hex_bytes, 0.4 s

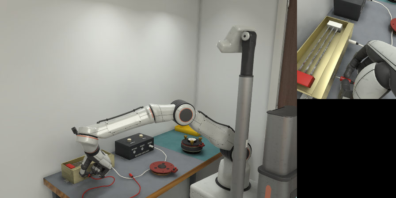R -283 608 1129, -45 89 12, 66 24 71, 0, tips 25 52 155, 27 77 157, 10 64 89, -14 62 79, -31 60 72. Camera 1489, 0 20 98, 100 -1 0

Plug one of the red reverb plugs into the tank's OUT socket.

84F7FE8278108167FBFF17D878085A7E58698588008037F98008008008028017F9
